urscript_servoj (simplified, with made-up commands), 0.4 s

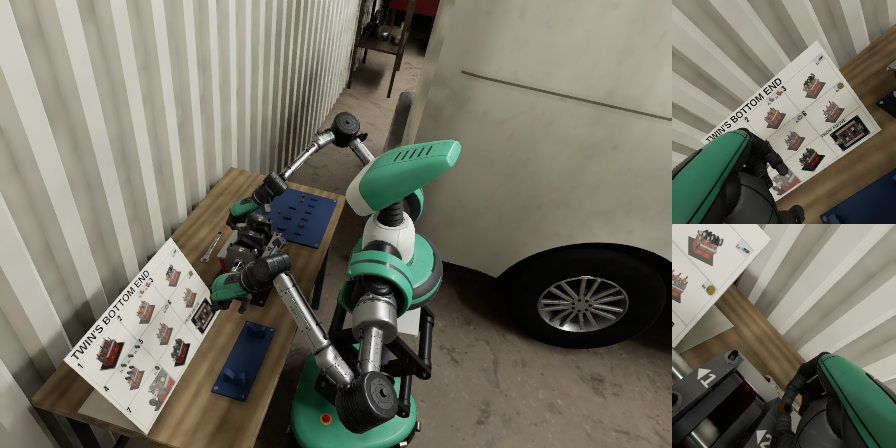R joints 130 34 -118 112 76 -55 71, 515 -38 176, -1 0 -100, 97 24 -1, 0, tips 16 35 106, 19 57 107, 7 44 63, -10 41 57, -22 42 52. L joints 102 101 -64 134 90 -81 33, 381 339 282, 0 1 -100, -100 1 0, 22, tips 15 -21 124, 15 -73 125, 6 -43 74, -10 -40 66, -21 -39 60. Torso joints 229. Base. Camera 96 935 1112, 9 -77 -63, -96 -23 14
right: servoj([2.2721, 0.5894, -2.0661, 1.9581, 1.3203, -0.9614, 1.2427])
right: rq_move(255)
right: set_thumb([0.016, 0.035, 0.106])
right: set_index([0.019, 0.057, 0.107])
right: set_middle([0.007, 0.044, 0.063])
right: set_ring([-0.010, 0.041, 0.057])
right: set_little([-0.022, 0.042, 0.052])
left: servoj([1.7809, 1.7652, -1.1121, 2.3391, 1.5735, -1.4204, 0.5843])
left: rq_move(196)
left: set_thumb([0.015, -0.021, 0.124])
left: set_index([0.015, -0.073, 0.125])
left: set_middle([0.006, -0.043, 0.074])
left: set_ring([-0.010, -0.040, 0.066])
left: set_little([-0.021, -0.039, 0.060])
set_torso([0.229])
set_base([0.000, 0.000, 0.0000])

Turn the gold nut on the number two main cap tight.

right: servoj([2.2613, 0.2671, -2.0480, 1.7468, 1.4756, -1.4944, 2.0814])
right: set_thumb([0.019, 0.051, 0.097])
right: set_index([0.022, 0.042, 0.098])
right: set_middle([0.007, 0.045, 0.063])
right: set_ring([-0.010, 0.042, 0.056])
right: set_little([-0.022, 0.042, 0.051])
left: servoj([1.7793, 1.7619, -1.1130, 2.3379, 1.5712, -1.4204, 0.5860])
left: set_middle([0.006, -0.044, 0.073])
set_base([0.000, 0.000, 0.0001])
